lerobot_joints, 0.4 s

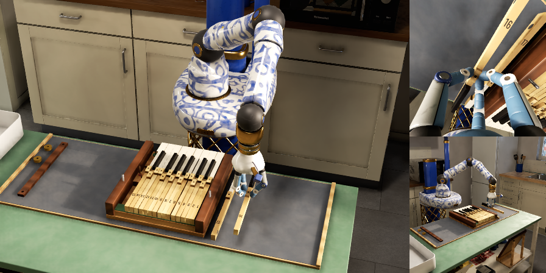R joints -58 53 -46 89 44 58 89, 521 244 79, 0 0 -100, -1 -100 0, 6, tips 0 -15 146, 5 7 142, -5 8 142. Torso joints 519. Base. Camera 1909 507 1197, -80 -23 -55, -27 96 1
{"j1.pos": -57.7, "j2.pos": 52.7, "j3.pos": -46.4, "j4.pos": 89.0, "j5.pos": 43.5, "j6.pos": 57.5, "j7.pos": 89.0, "grip.pos": 4, "thumb_x.pos": 0.0, "thumb_y.pos": -15.1, "thumb_z.pos": 145.7, "index_x.pos": 5.1, "index_y.pos": 7.4, "index_z.pos": 142.5, "middle_x.pos": -5.3, "middle_y.pos": 7.6, "middle_z.pos": 142.3, "t1.pos": 518.6, "forward.pos": 0.0, "left.pos": 0.0, "turn_left.pos": 0.0}

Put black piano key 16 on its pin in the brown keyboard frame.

{"j1.pos": -57.2, "j2.pos": 45.8, "j3.pos": -50.4, "j4.pos": 94.5, "j5.pos": 40.7, "j6.pos": 58.6, "j7.pos": 84.3, "grip.pos": 8, "thumb_x.pos": 0.0, "thumb_y.pos": 8.8, "thumb_z.pos": 131.3, "index_x.pos": -14.7, "index_y.pos": -8.7, "index_z.pos": 125.2, "middle_x.pos": 13.9, "middle_y.pos": -8.5, "middle_z.pos": 125.2, "t1.pos": 518.7, "forward.pos": 0.0, "left.pos": 0.0, "turn_left.pos": 0.0}
